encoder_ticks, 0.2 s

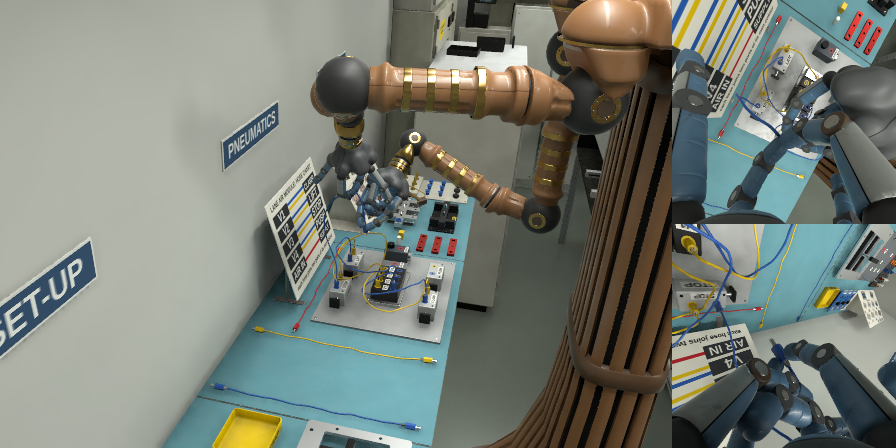R joints 17 -4 -6 121 46 -97 -56, 565 -124 287, 32 67 -67, 36 56 74, 0, tips 0 29 136, 13 0 180, 0 -24 90, -14 0 180. L joints 19 94 -111 103 -88 48 -23, 606 -127 374, 0 -35 -94, -27 -90 33, 0, tips 0 7 163, 124 0 174, 1 -7 162, -116 0 177. Torso joints 654. Base. Camera 252 1447 1071, 22 -87 -44, -97 -26 2
2238,1999,1983,3419,2576,940,1405,0,0,29,136,13,0,180,0,-24,90,-14,0,180,2259,3112,781,3215,1042,2598,1781,0,0,7,163,124,0,174,1,-7,162,-116,0,177,654,0,0,2048

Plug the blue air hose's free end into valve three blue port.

2319,1963,1977,3444,2601,913,1352,0,0,37,119,-5,0,170,0,-22,103,4,0,170,2223,3106,779,3222,1017,2587,1853,0,0,-13,144,129,0,171,0,22,133,-116,0,177,655,0,0,2048
